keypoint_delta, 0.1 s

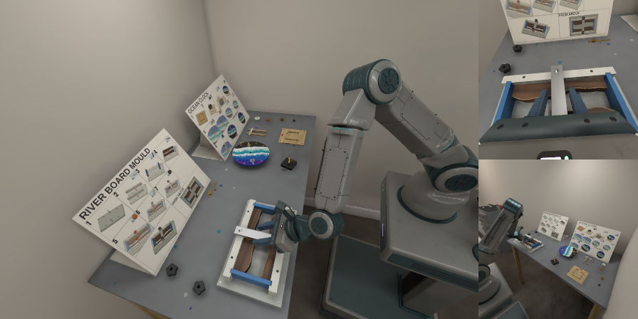R 6 633 350, -74 63 25, 32 0 95, 42. Base. Camera 704, -6 66 75, 100 9 0

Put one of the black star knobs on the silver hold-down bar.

R500499501502501499502501499
